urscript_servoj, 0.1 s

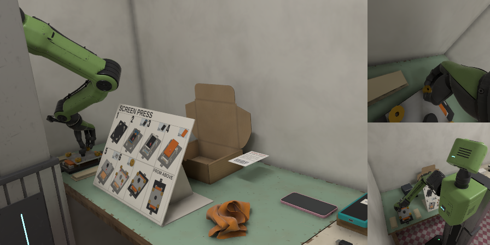R joints -35 49 106 -68 101, 270 -489 51, 2 -3 -100, 34 -94 4, 16, tips 14 32 124, 24 63 125, 6 63 125, -10 40 61. Torso joints 790. Base. Camera -1096 344 528, 66 -70 -26, -74 -66 -10
servoj([-0.6071, 0.8609, 1.8522, -1.1796, 1.7617])
rq_move(212)
set_thumb([0.014, 0.032, 0.124])
set_index([0.024, 0.063, 0.125])
set_middle([0.006, 0.063, 0.125])
set_ring([-0.010, 0.040, 0.061])
set_torso([0.790])
set_base([0.000, 0.000, 0.0000])

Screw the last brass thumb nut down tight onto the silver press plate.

servoj([-0.3697, 0.7077, 1.7790, -1.6075, 1.9473])
rq_move(251)
set_thumb([0.017, 0.046, 0.120])
set_index([0.022, 0.057, 0.123])
set_middle([0.006, 0.057, 0.123])
set_ring([-0.010, 0.041, 0.058])
set_base([0.000, 0.000, -0.0001])
